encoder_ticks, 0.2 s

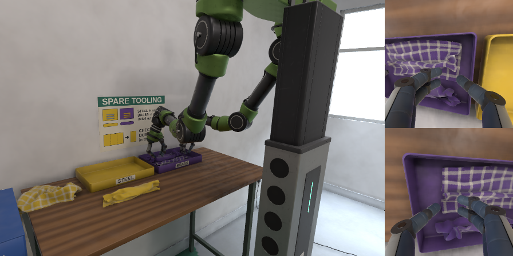R joints -14 23 71 -32 -92 -84, 616 -127 900, 5 16 -99, -15 98 15, 30, tips 0 -24 146, 12 23 146, -12 23 147. L joints -16 21 77 -28 -96 -83, 607 93 924, 8 -24 -97, 14 96 -23, 26, tips 0 22 145, 12 -21 147, -12 -21 147. Torso joints 736. Base. Camera -430 777 1344, 73 -66 -21, -66 -75 4
1889,2311,2852,1688,996,1088,30,0,-24,146,12,23,146,-12,23,147,1866,2292,2930,1733,954,1103,26,0,22,145,12,-21,147,-12,-21,147,736,0,0,2048

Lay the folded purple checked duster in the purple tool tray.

1889,2339,2789,1703,961,1187,30,0,-24,146,12,23,146,-12,24,147,1863,2316,2885,1747,905,1198,26,0,22,145,12,-21,147,-12,-21,147,736,0,0,2048
